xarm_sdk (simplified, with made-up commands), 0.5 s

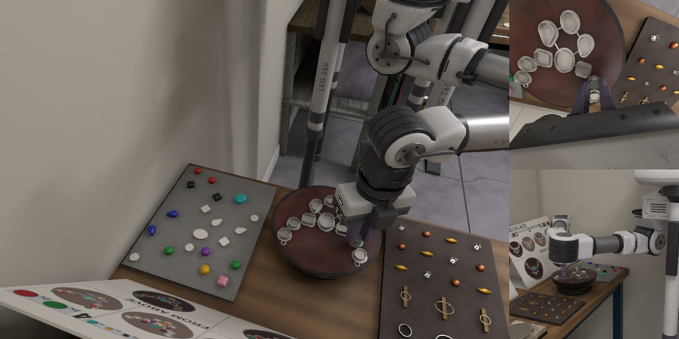R 617 -2 94, 0 0 -100, -50 86 0, 17. Camera 994 -75 590, -67 -22 -71, -32 95 1
arm.set_servo_cartesian([617.0, -2.2, 93.6, -179.9, 0.0, -149.8])
arm.set_gripper_position(132)

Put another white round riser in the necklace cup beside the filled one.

arm.set_servo_cartesian([617.1, -2.3, 91.9, -179.8, 0.0, -149.8])
arm.set_gripper_position(248)
